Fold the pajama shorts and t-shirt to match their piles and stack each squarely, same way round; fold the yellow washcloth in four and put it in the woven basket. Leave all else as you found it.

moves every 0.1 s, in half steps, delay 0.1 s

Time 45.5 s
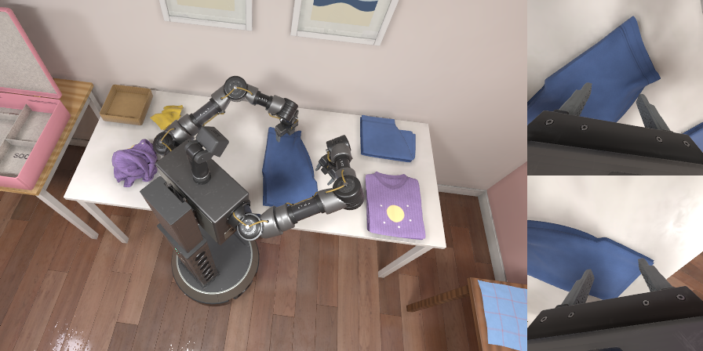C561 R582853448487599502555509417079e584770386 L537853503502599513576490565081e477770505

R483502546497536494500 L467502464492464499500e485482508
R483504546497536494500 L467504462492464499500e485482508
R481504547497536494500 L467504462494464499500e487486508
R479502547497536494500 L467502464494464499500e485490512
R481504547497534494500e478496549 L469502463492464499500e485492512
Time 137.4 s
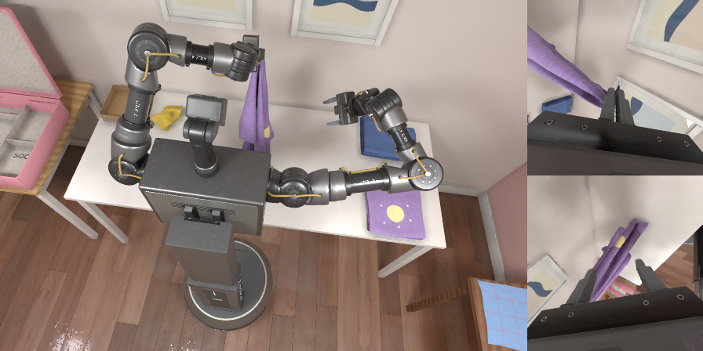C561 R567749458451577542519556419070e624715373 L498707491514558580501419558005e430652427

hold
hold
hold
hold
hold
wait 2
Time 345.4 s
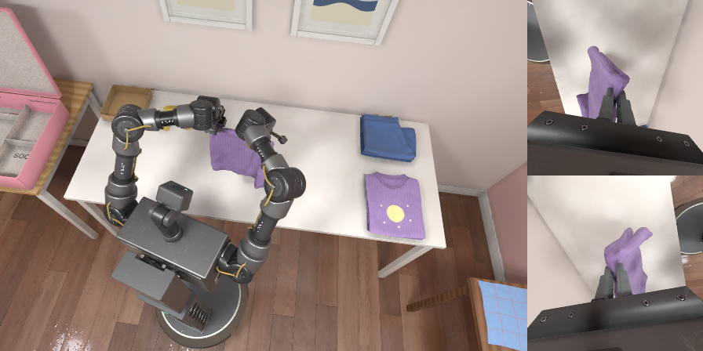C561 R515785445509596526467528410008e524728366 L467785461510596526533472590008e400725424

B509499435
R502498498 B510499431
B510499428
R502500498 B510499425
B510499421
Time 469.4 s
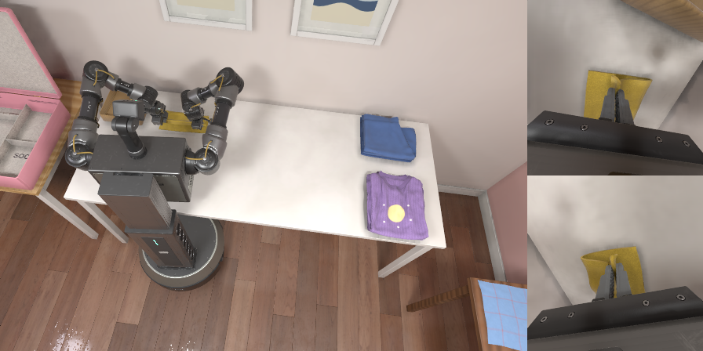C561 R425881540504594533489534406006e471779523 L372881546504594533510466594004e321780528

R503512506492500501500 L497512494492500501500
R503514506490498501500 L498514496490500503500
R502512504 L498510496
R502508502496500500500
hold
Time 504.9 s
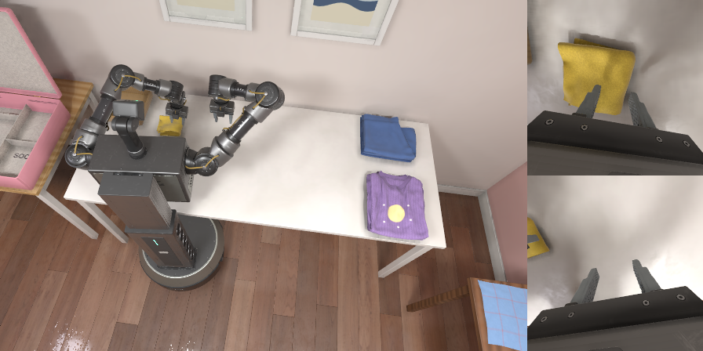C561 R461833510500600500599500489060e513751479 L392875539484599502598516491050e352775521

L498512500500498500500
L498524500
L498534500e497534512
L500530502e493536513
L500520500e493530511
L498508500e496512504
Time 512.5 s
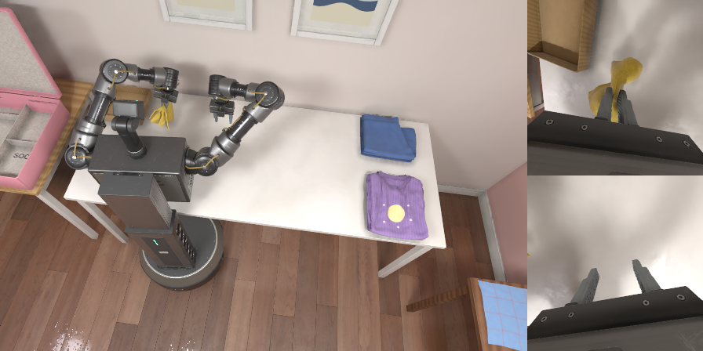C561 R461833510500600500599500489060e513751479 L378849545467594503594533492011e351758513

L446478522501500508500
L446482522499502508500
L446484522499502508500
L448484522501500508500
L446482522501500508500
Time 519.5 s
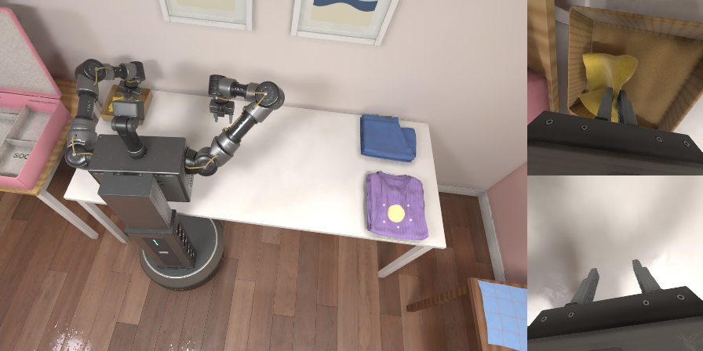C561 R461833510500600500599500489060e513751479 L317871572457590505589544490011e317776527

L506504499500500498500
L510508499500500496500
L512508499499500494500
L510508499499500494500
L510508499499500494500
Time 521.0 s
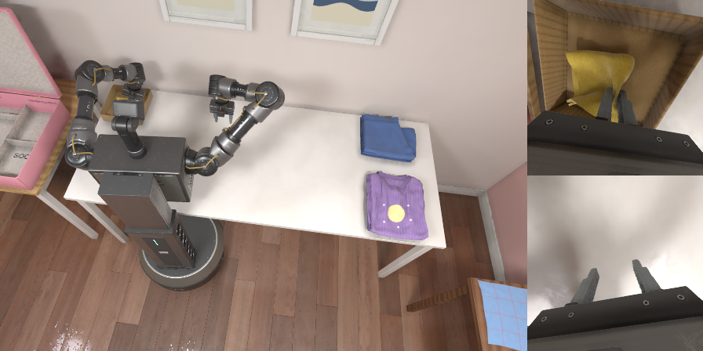C561 R461833510500600500599500489060e513751479 L325877572467594504594533490011e315779528

L508510499499500494500e488514503
L508510499e490514503
L508510499499500494500e492512503
L508510499e492512503
L508510499499500494500
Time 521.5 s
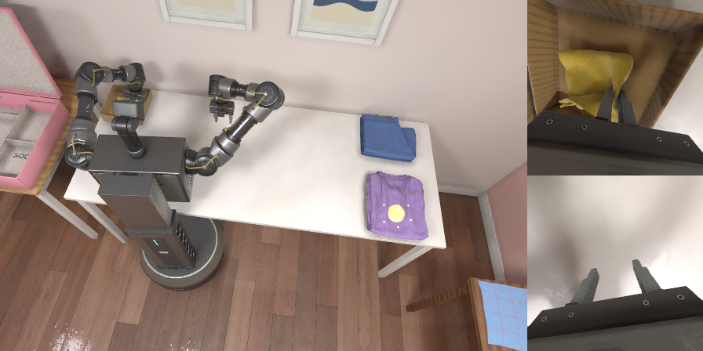C561 R461833510500600500599500489060e513751479 L327880571471596503595529490011e313782529

L508510499
hold
hold
hold
hold
hold
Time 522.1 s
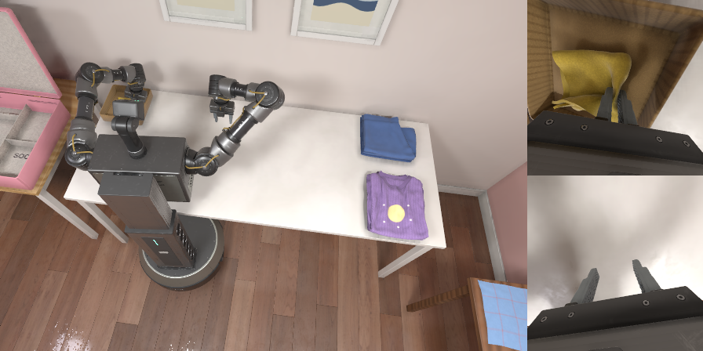C561 R461833510500600500599500489060e513751479 L328881571472596503596528490011e313783529

L502502502500500498525
L502502502500500496500
L504502500
L502500500500500496500
L504500500500502496500
L504500500500500496500
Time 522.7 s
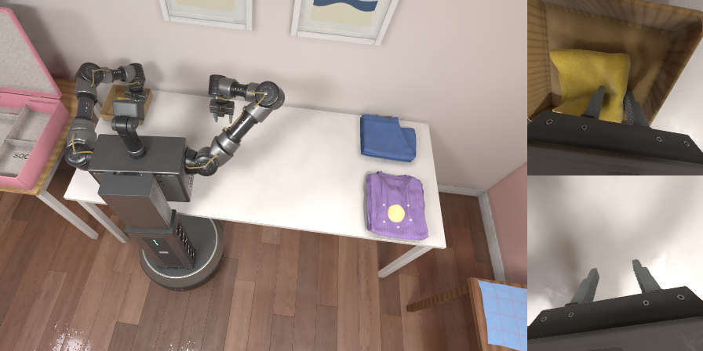C561 R461833510500600500599500489060e513751479 L329882571474597503596526490036e312784529

hold
L500500500500500498500
hold
hold
hold
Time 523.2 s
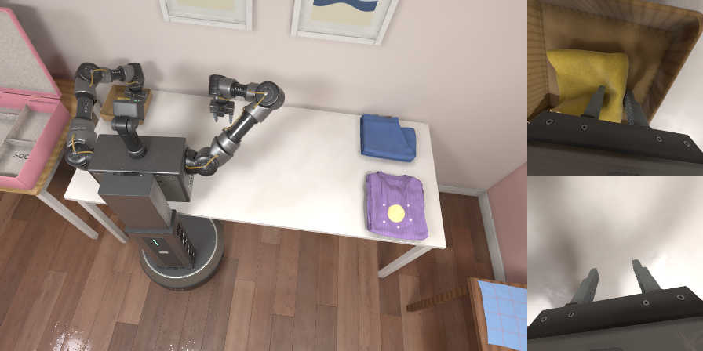C561 R461833510500600500599500489060e513751479 L329882571476597503597524489036e311784529

L502490500500500498500
L506480499499500494500
L508466497499500490500
L510458497499500488500
L508452499499500488500
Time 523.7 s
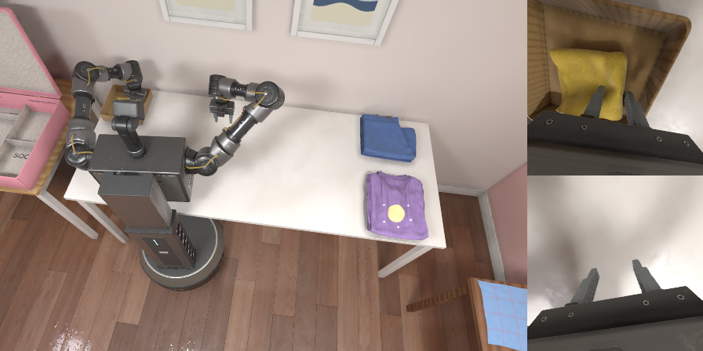C561 R461833510500600500599500489060e513751479 L330877571481598502598519489036e309781528

L504452500499498490500
L502452500499500490500
L500452500499500490500
L492454503499500490500
L485456506499500492500
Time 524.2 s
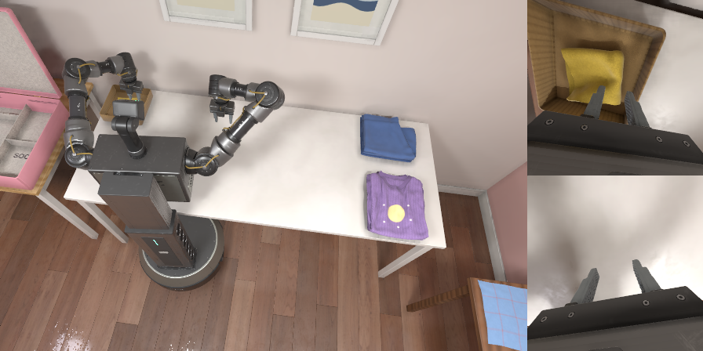C561 R461833510500600500599500489060e513751479 L331864571491600501599509489036e302773524

L479458507499500492500
L479458507499500492500
L481458506499500492500
L481460506499500492500
L483466506499500492500
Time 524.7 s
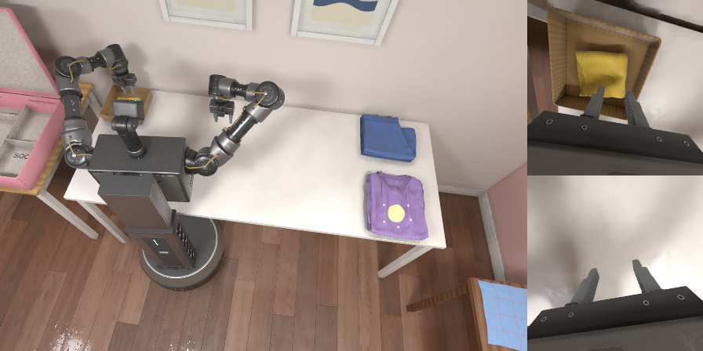C561 R461833510500600500599500489060e513751479 L326855573497600501599503489036e297769522

L487476506
L492488503
hold
hold
hold
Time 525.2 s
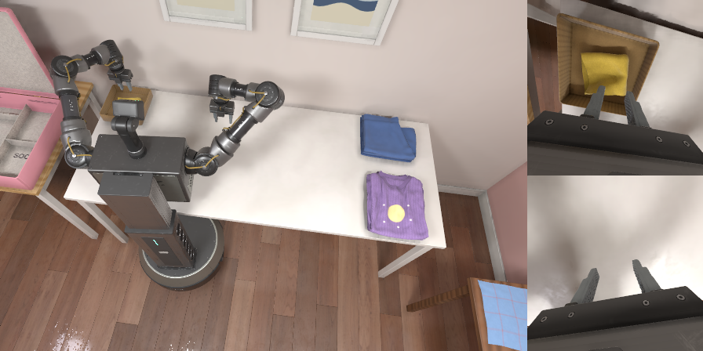C561 R461833510500600500599500489060e513751479 L324850574500600500599500489036e295767520

L498506496500498498516
L493514491500496498500
L488526485500494500500
L486534482500492500500
L484536480500490500500
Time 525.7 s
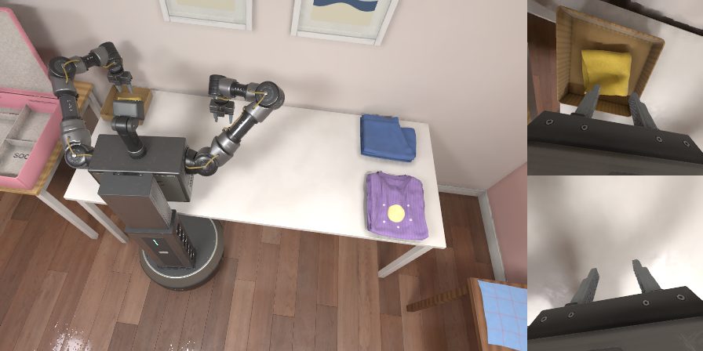C561 R461833510500600500599500489060e513751479 L322855571500600500600500493052e291769520

L483536478500490500500e471514495
L483536478500490500500e475512495
L485536478500490500500
L485536478500492500500
L485538480500492500500
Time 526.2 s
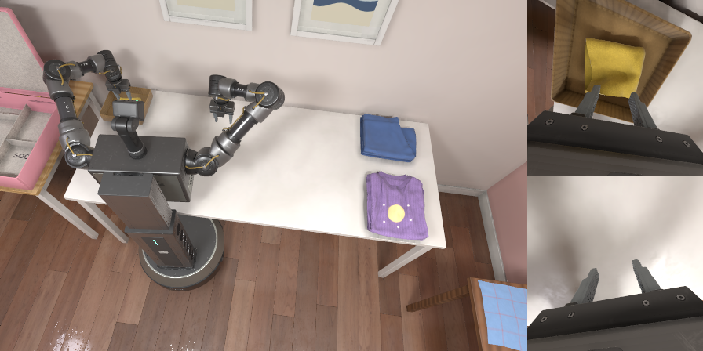C561 R461833510500600500599500489060e513751479 L318864566500600500600500501052e284773519

L486540484
L490540485
L495534489
L497524490
L500512496
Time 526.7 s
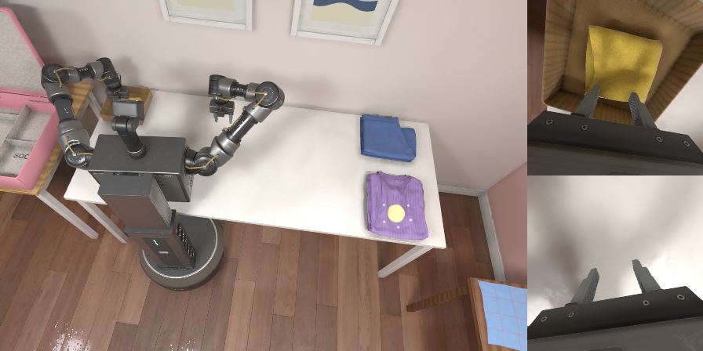C561 R461833510500600500599500489060e513751479 L316872563500600500600500503052e280778519

L500504498
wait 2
L500500498
L500504498
L500506496
L500510496
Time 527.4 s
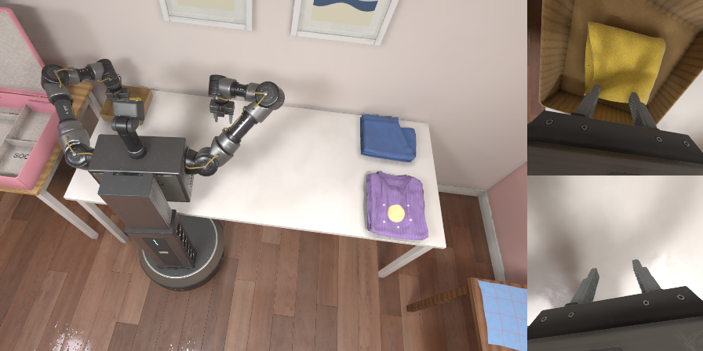C561 R461833510500600500599500489060e513751479 L316874562500600500600500503052e279779519

L498510496
L497512494
L497512494
L499512494
L499512494
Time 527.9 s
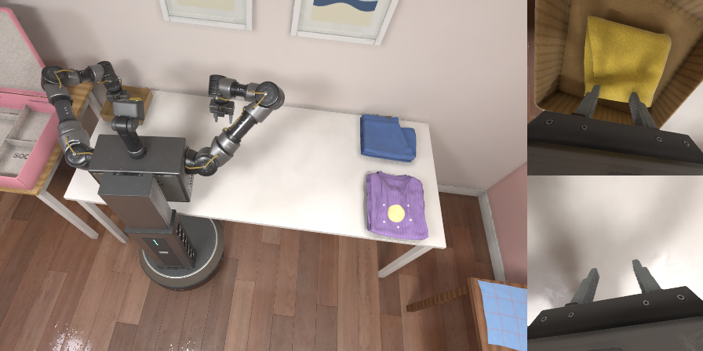C561 R461833510500600500599500489060e513751479 L315877561500600500600500503052e279781519

L499512494
L500512496
L500512498
L500512498
L500512498
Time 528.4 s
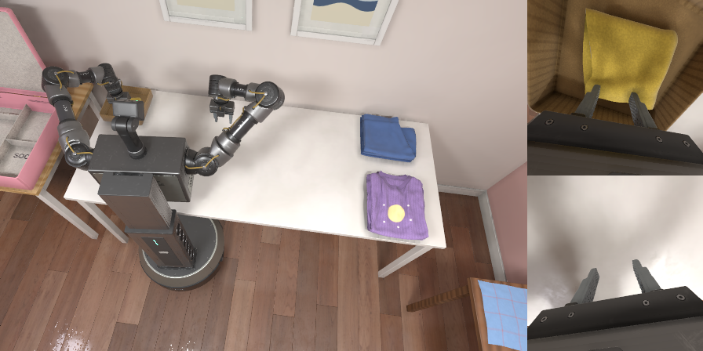C561 R461833510500600500599500489060e513751479 L315880560500600500600500503052e278782519

L500512496
L500514496
L500514498
L500516498
L500498500
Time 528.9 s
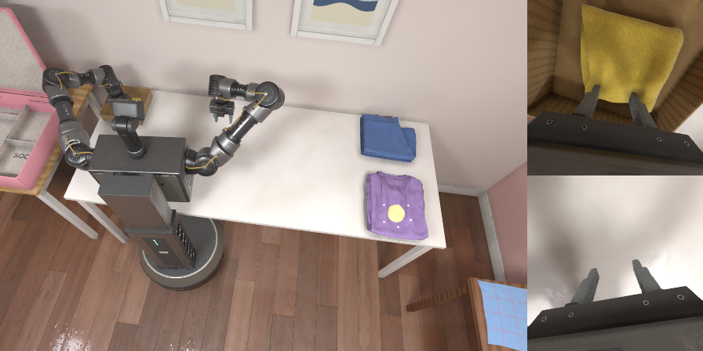C561 R461833510500600500599500489060e513751479 L315882560500600500600500503052e278784520

hold
hold
hold
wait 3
L500504500
hold
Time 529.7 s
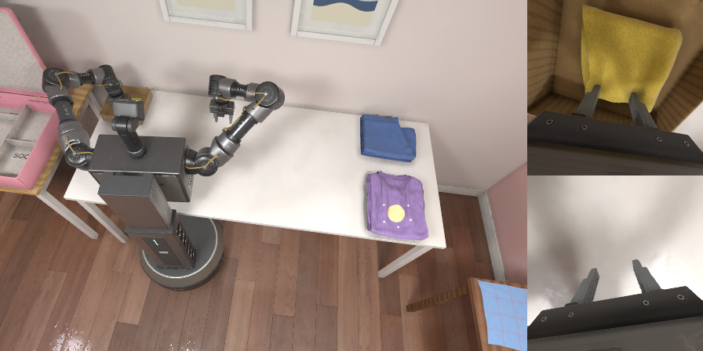C561 R461833510500600500599500489060e513751479 L315882560500600500600500503052e278784520

L500504500
L498504500
hold
hold
L500504500
L500506500
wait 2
L500500500
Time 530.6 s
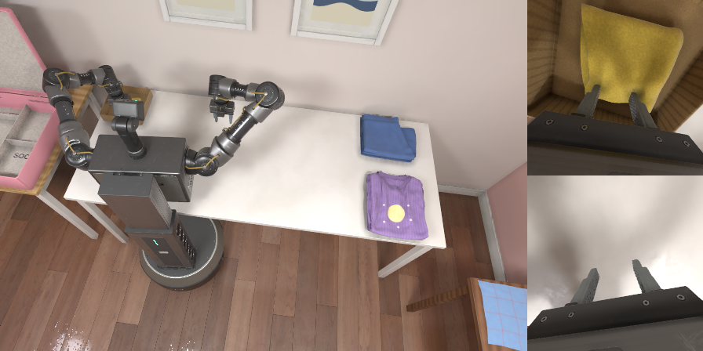C561 R461833510500600500599500489060e513751479 L315882560500600500600500503052e278784520

L500492500
L498484502
L498470502498500500500
L500458502
L502450504
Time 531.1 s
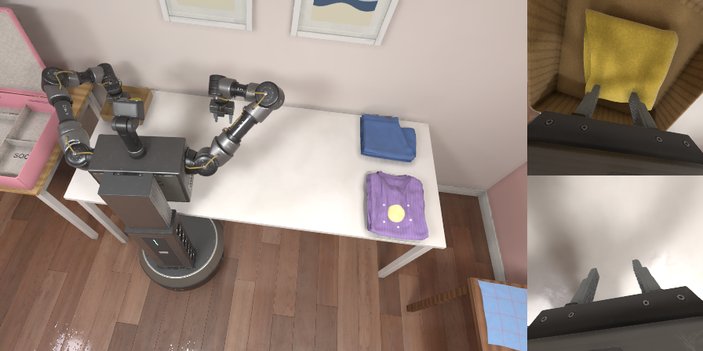C561 R461833510500600500599500489060e513751479 L315878560500600499600500503052e278782519

L502450504500502500500
L503450506500504500500
L503450508500504500500
L505450507500506500500
L507452507500506500500
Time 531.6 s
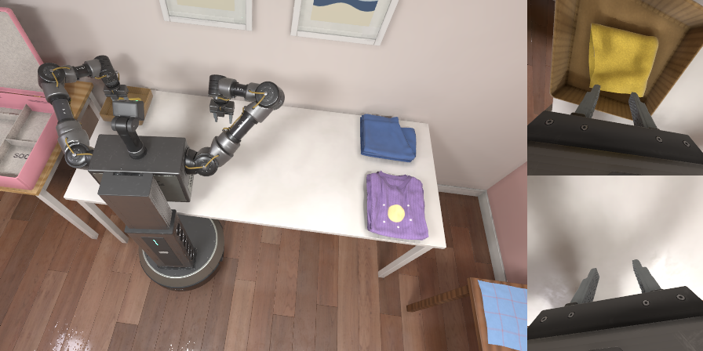C561 R461833510500600500599500489060e513751479 L316866561500600500600500501052e279775517

L507452509500506500500
L507454507498504500500
L505460507500504500500
L505472505500504500500
L502484502
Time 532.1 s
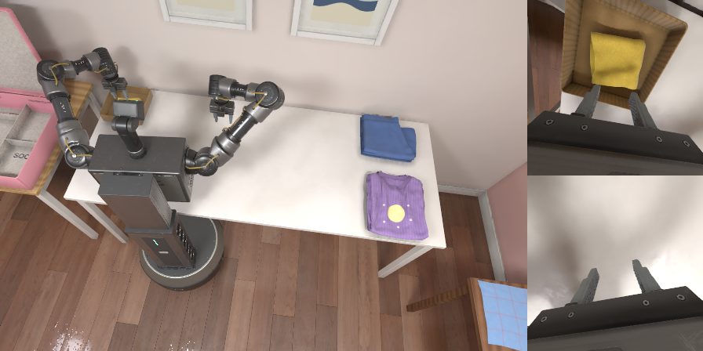C561 R461833510500600500599500489060e513751479 L317855563500600500600500497052e281769516

L500494500
hold
hold
hold
R500500500500500500540 L503488490500500500540
R500500500500500500540 L505474477500500500540e494476485
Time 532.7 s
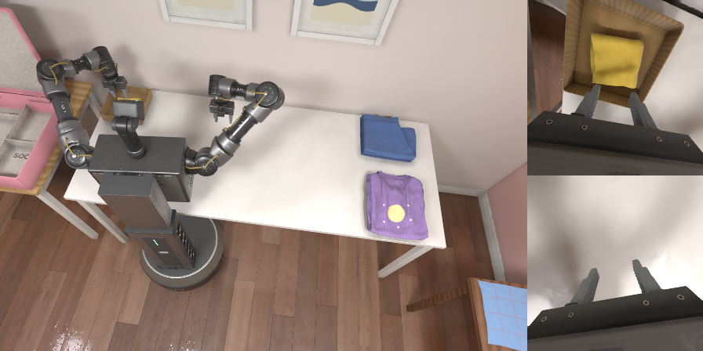C561 R461833510500600500599500489060e513751479 L318853563500600499600500496053e282767515

R500500500500500500540 L509456461500500500540
R500500498500500500540 L512446450500502500540
R500498498500500500531 L515440444500502500528e486454465
L515442442500502500500e491444459
L521454435e491452461
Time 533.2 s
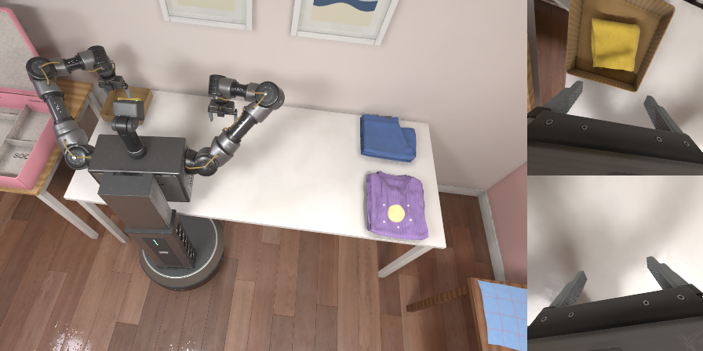C561 R460833510500600500599500489109e513751479 L321840551500600500600500495110e279757507

L524468429e488468467
R500500500 L528476426
L529476424
L529478422
L527480424
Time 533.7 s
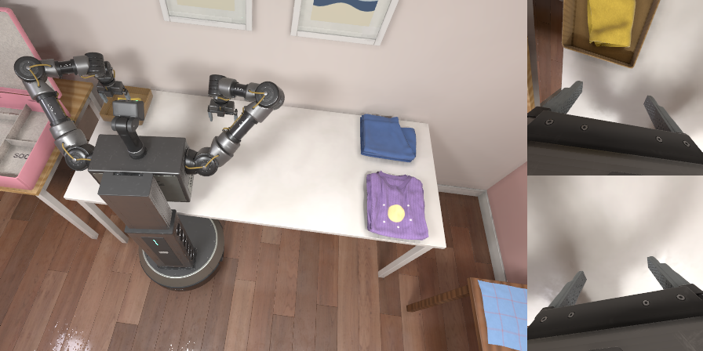C561 R460833510500600500599500489109e513751479 L327834535500600500600500495110e276751501

L523484439
L517486456
L511492475
hold
hold
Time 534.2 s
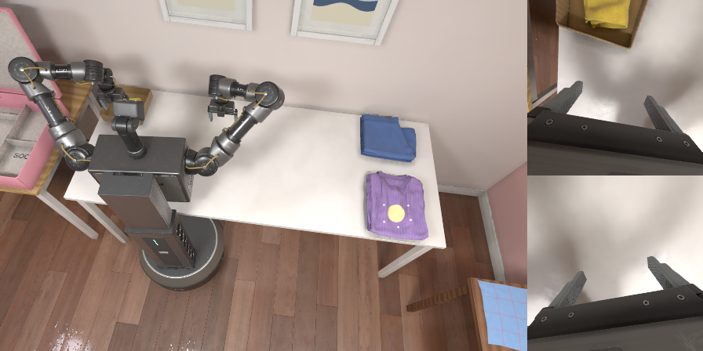C561 R461833510500600500599500489109e513751479 L331830523500600500600500495110e275748497

hold
hold
hold
hold
hold
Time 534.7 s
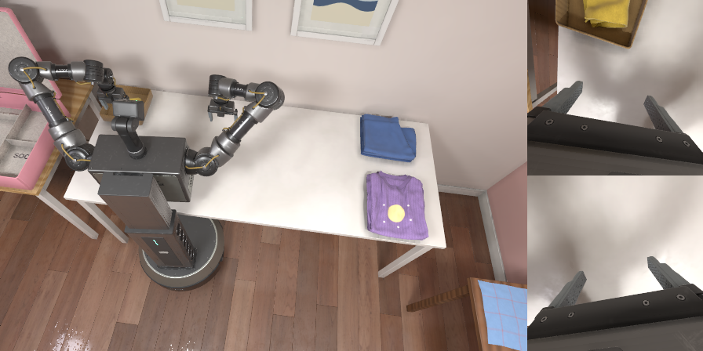C561 R461833510500600500599500489109e513751479 L331830523500600500600500495110e275748498

hold
hold
hold
hold
hold
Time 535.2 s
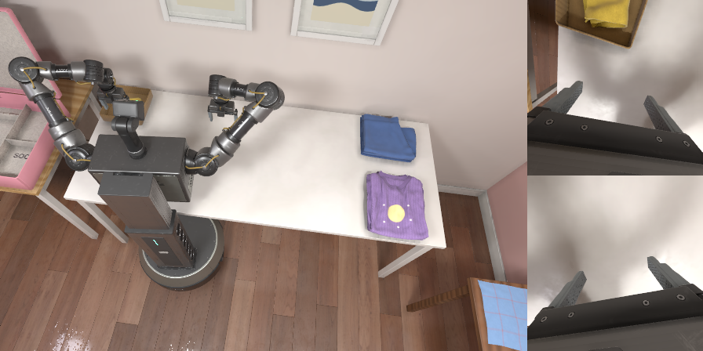C561 R461833510500600500599500489109e513751479 L331830523500600500600500495110e275748498

done
